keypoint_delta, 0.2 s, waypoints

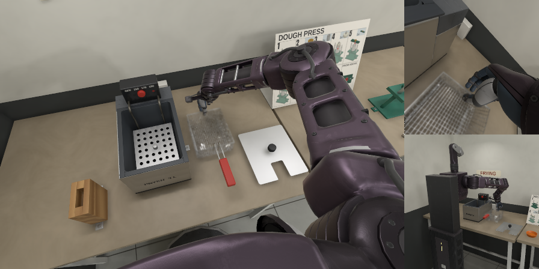R 5 591 480, 5 98 -20, -24 21 95, 12, tips 13 27 105, 20 52 105, 5 51 105, -8 34 56, -18 33 50. Base. Head -16 58. Camera 674, 0 85 53, 100 0 0

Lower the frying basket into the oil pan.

R501509499497502509501498493t500505500i500495500m500495500l500500500 B500500500
